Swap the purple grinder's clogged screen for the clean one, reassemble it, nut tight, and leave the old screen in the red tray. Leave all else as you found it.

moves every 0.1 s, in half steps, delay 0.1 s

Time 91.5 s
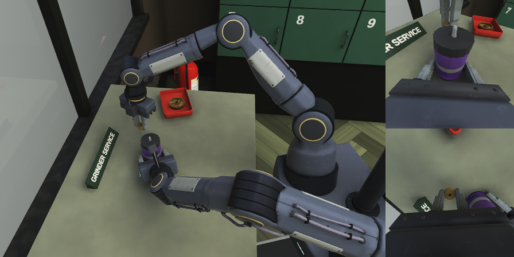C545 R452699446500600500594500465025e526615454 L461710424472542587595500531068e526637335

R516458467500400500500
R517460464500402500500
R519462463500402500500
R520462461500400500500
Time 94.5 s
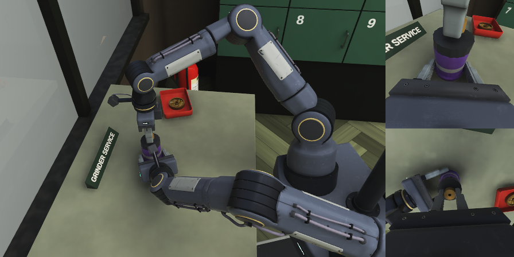C545 R462689423500600500508500600025e531611455 L461710424472542587595500530068e526637335

R504502498500610500500e499490487
R504502498500608500500
R504502498500608500500
R502502499500610500500
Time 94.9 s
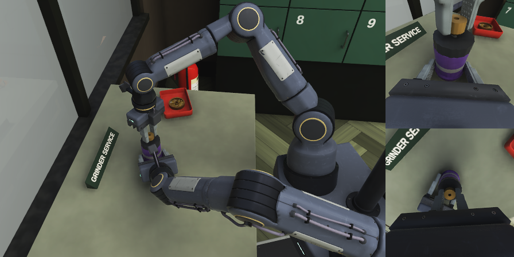C545 R462689423500600500576500565025e531608452 L461710424473542587595500530068e526637335

R504502498500610500500
R504502498500610500500
R502502499500608500500
R502502499500608500500
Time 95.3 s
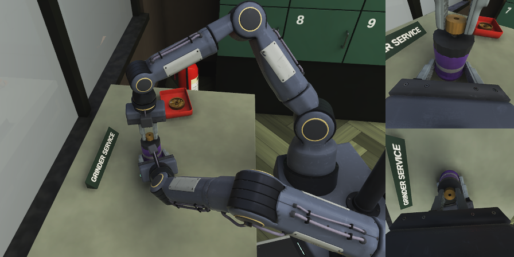C545 R462689423500600500600500493025e532605448 L461710424472542587595500530068e526637335

R502502499501610502500
R502502499501610502500
R502502499500610500500e498496486
R502502499500608500500
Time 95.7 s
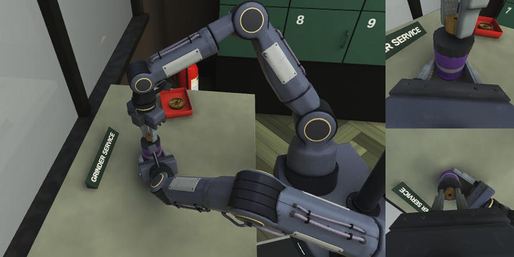C545 R462689423500600500566500425025e532603444 L461710424472542587595500530068e526637335

R502502499501610502500
R502502499501610502500
R502502499500610500500
R502502499500610500500
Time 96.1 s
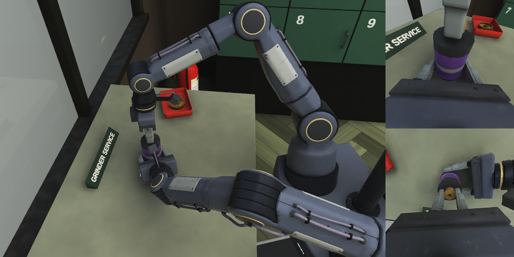C545 R462689423500600499495499400025e533601440 L461710424472542587595500530068e526637335

R502502499501610502500
R502502499500608500500
R502502499500610500500
R502502499502612499500
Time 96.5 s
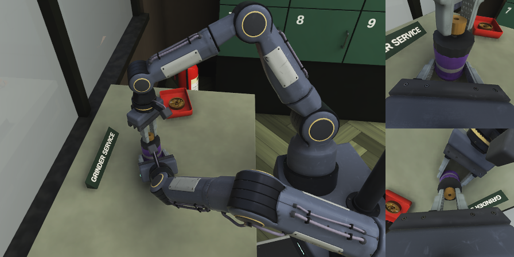C545 R462689423500600499426500433025e533599436 L461710424472542587595500530068e526637335

R502502499500610500500e497496484
R504502498500608500500
R504502498500608500500
R504502498500608500500
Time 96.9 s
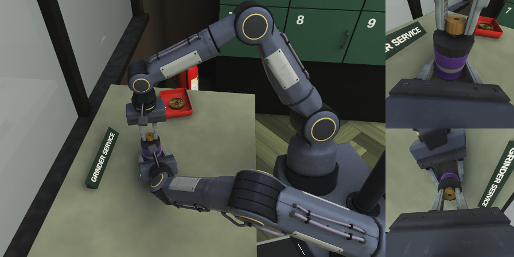C545 R462689423500600500400500505025e533598432 L461710424472542587595500530068e526637335

R504502498500608500500
R504502498500610500500
R504502498500612500500
R504502498500608500500
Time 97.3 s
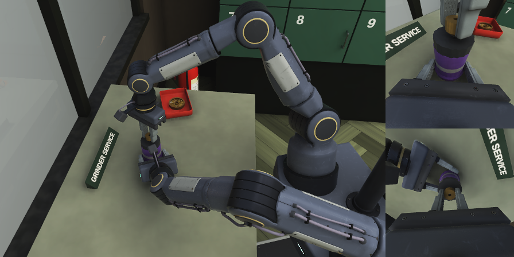C545 R462689423500600500432500573025e533597427 L461710424473542587595500530068e526637335

R504502498500604500510e496500480
R504502498500566500500
R504502498500528500500
hold
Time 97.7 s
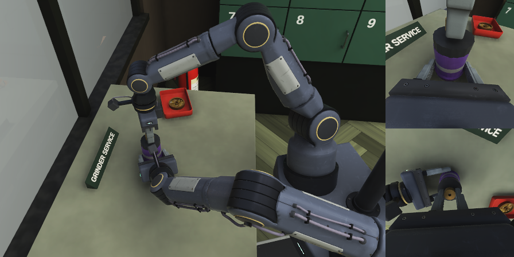C545 R462689423500600500474500597035e533596424 L461710424473542587595500530068e526637335

hold
hold
hold
hold
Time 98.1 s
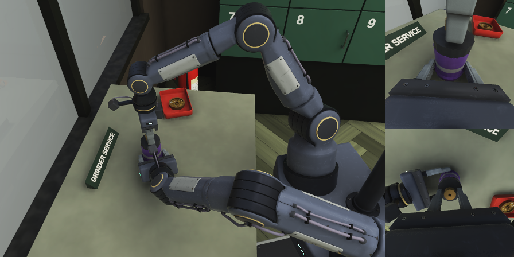C545 R462690423500600500475500597035e533596424 L461710424472542587595500531068e526637335

R502498499500456500500
R502498499500414500500
R502498499500394500500
R502498499500392500500
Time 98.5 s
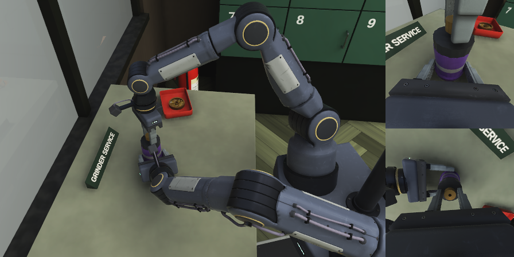C545 R462690423500600500432500573035e533597427 L461710424472542587595500531068e526637335

R502498499500392500500
R502498499500392500500
R502498499500392500500
R502498499500394500500
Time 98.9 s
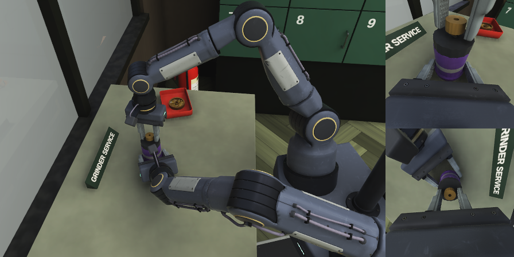C545 R462689423500600500400500504035e533598432 L461710424472542587595500531068e526637335

R502498499500392500500
R501498497500392500500e498510525
R501498497500392500500
R502498499500392500500
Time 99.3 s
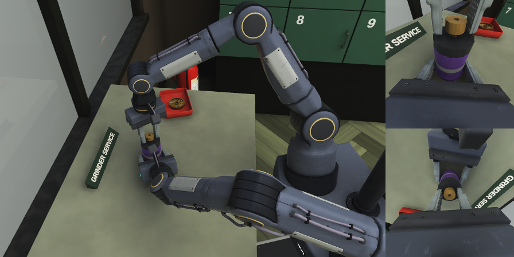C545 R462689423500600500426500433035e533599436 L461710424472542587595500531068e526637335

R504498498500390500500
R504498498500394500500
R502498499500394500500
R502498499500392500500
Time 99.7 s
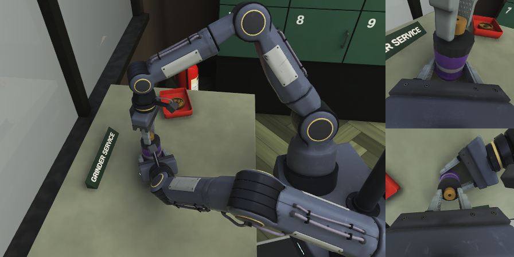C545 R462689423500600500495500400035e533601440 L461710424472542587595500531068e526637335

R502498499500392500500
R504498498500392500500
R502498499500390500500e494514522
R501498497500390500500
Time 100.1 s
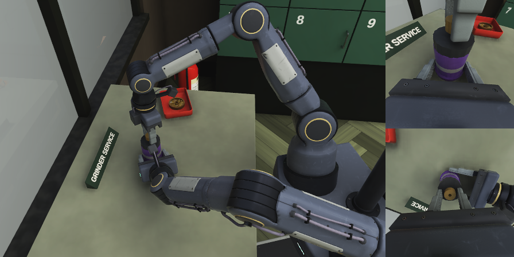C545 R462689423500600500567499426035e532603444 L461710424472542587595500531068e526637335

R501498497501392502500
R503498497501394502500
R502498499500392500500
R502498499502390499500
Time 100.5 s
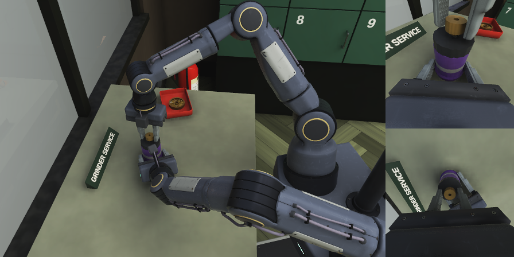C545 R462689423500600500600500495035e532605448 L461710424472542587595500531068e526637335

R502498499500394500500e494518520
R504498498500390500500
R502498499500392500500
R501498497500392500500
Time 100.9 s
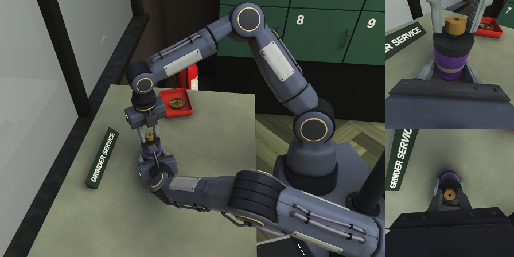C545 R462689423500600500575500567035e531608452 L461710424472542587595500531068e526637335

R502498499500392500500
R502498499500390500500
R504498498500392500500e494520520
R502498499500398500500
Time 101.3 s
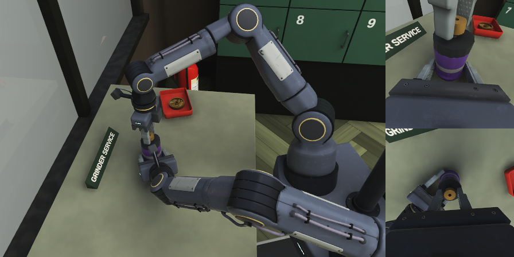C545 R462689423500600500506500600035e530611456 L461710424472542587595500531068e526637335

R502498499500436500500
R501498497500474500500
hold
R502498499500500500465
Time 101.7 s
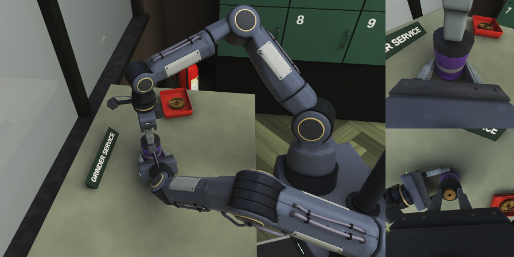C545 R461689423500600500477500597035e530613457 L461710424472542587595500530068e526637335

hold
hold
hold
hold
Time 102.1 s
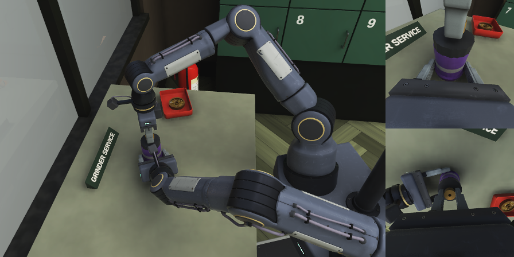C545 R462689423500600500477500597025e530613457 L461710424473542587595500530068e526637335

hold
R504498498501544502500
R504498498501588502500
R504498498500608500500
R502498499500608500500
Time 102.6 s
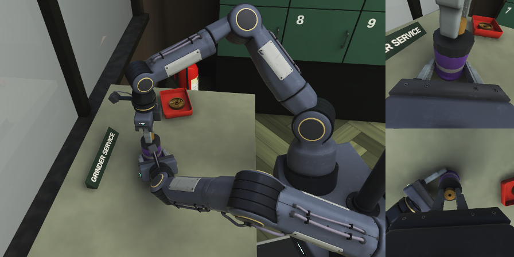C545 R462689423500600500526500596025e531610455 L461710424472542587595500530068e526637335

R503498497501606502500
R503498497501608502500e501490487
R503498497500608500500
R501498497500608500500
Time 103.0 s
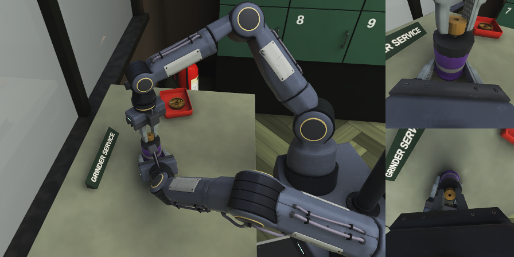C545 R462689423500600500586500550025e531607451 L461710424472542587595500531068e526637335

R503498497501608502500
R503498497501610502500
R501498497500608500500
R501498497500606500500
